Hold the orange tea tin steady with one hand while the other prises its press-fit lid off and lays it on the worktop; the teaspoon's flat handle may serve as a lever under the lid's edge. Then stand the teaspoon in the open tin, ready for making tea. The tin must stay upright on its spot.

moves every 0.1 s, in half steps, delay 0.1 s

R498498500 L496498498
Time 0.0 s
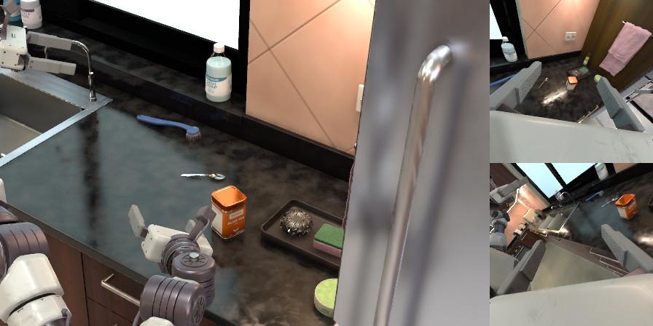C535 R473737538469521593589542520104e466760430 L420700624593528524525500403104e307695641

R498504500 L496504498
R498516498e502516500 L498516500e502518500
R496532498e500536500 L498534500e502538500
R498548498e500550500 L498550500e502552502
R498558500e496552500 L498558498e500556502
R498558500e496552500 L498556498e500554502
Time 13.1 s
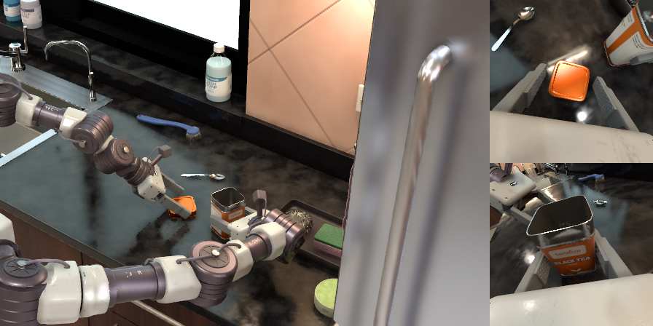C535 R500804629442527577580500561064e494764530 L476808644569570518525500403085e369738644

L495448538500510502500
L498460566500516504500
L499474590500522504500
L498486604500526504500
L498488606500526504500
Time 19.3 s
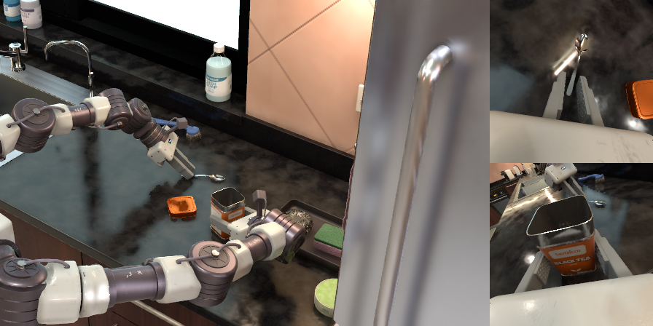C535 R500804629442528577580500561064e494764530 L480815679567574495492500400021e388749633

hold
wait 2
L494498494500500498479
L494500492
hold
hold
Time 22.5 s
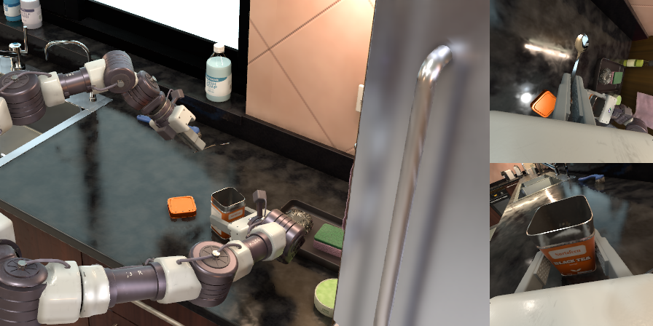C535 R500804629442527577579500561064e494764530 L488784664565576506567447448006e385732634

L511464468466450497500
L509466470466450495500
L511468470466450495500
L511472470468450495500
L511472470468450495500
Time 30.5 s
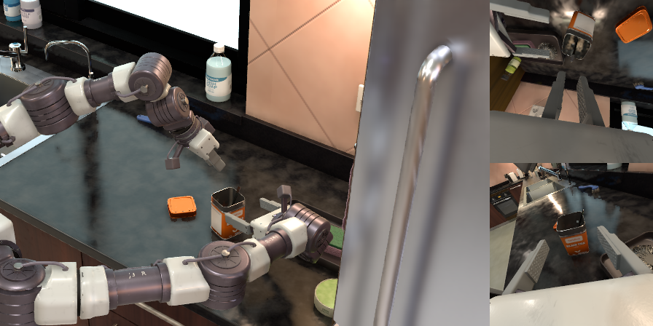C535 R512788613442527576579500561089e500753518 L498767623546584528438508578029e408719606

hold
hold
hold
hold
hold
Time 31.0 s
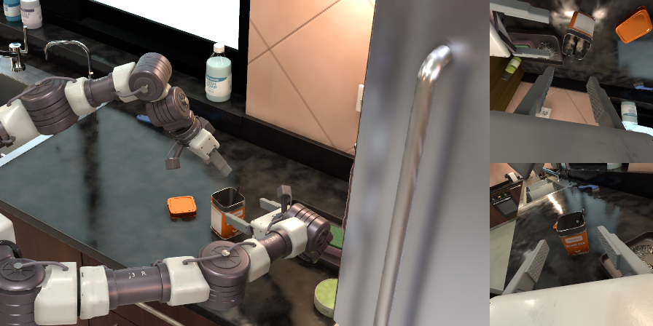C535 R512788613442527576579500561089e500753518 L498767623546584528438508578059e408719606

hold
hold
hold
hold
hold
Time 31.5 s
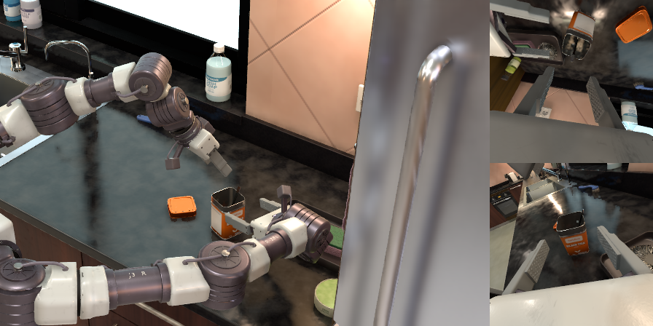C535 R512788613442527576579500561089e500753518 L498767622546584528438508578059e408719606

hold
hold
hold
hold
hold
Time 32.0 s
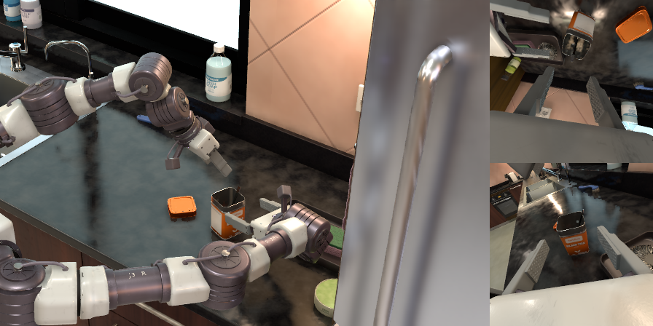C535 R512788613442527576579500561089e500753518 L498767622546584528438508578059e408719606

done
